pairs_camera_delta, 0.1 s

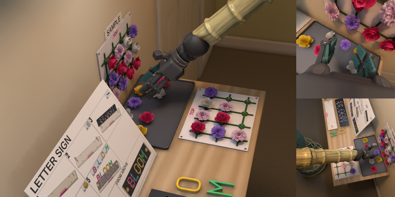R 0 -43 1456, -66 56 50, 7 -61 79, 59. Base. Camera 963, -5 -78 -62

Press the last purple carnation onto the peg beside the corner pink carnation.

position x=-7 y=+2 z=+5 rotation rx=+0.0 ry=+0.5 rz=+0.4 | base forward=+0 left=+0 turn_left=+0.0
